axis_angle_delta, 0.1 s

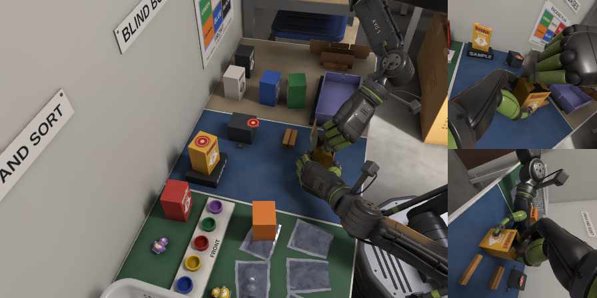R 469 -49 104, 55 -27 -79, 45 89 1, 10, tips 15 29 124, 15 65 125, 7 43 72, -10 40 64, -21 39 58. L 476 -39 45, -38 -80 -46, -87 48 -12, 47, tips 15 -15 125, 21 -78 125, 4 -77 126, -12 -75 122, -27 -74 109. Base. Camera 731 529 789, -1 -66 -75, -99 10 -7

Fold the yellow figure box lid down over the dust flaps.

right position: 0.0 0.0 1.5; gripper: 1.2; thumb: 0.0 -0.2 0.0; index: -0.1 0.1 0.0; middle: 0.0 0.0 0.2; ring: 0.0 0.0 0.2; little: 0.0 0.0 0.2
left position: 0.0 0.0 0.0; gripper: 3.3; thumb: 0.0 -0.6 -0.1; index: 0.0 0.2 0.0; middle: 0.0 0.2 0.0; ring: 0.0 0.2 0.0; little: 0.0 0.0 0.0
base: 0.0 0.0 0.0
